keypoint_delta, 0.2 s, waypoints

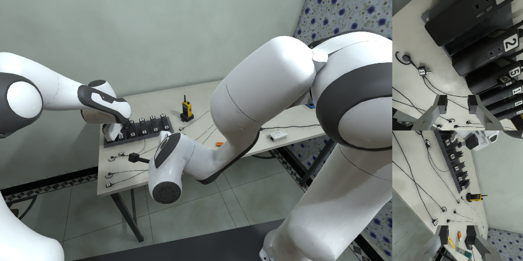R -136 564 469, -23 48 84, 19 -83 53, 26. L -370 659 703, 8 99 8, 19 -10 98, 30. Camera 760, 0 68 73, 100 0 0

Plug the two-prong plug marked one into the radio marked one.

R500500500 L498503489509498505495502510
